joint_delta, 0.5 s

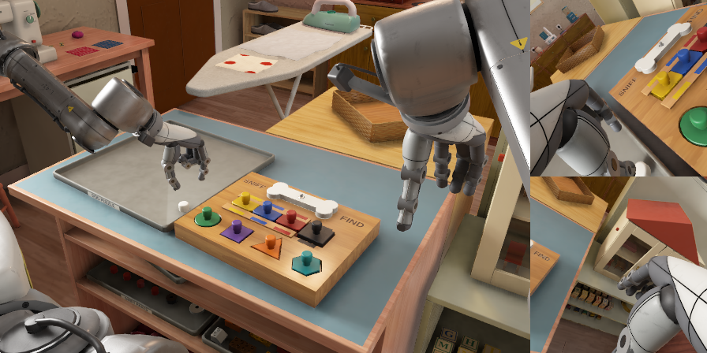R joints 90 92 -54 108 -87 85 -140, 528 -321 292, 0 0 -100, 100 0 0, 104, tips 9 -10 133, 25 112 135, 7 113 135, -11 113 131. L joints 99 81 -105 144 45 -60 92, 546 213 85, 6 0 -100, -99 13 -6, 27, tips 14 -21 134, 16 -81 136, 7 -47 80, -11 -43 71. Torso joints 543. Camera 33 -536 611, 61 61 -50, 71 -70 1

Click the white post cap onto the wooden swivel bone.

R501499500500499501500500 L486520446503432554488499t500501500i500500500m500500500r500500500
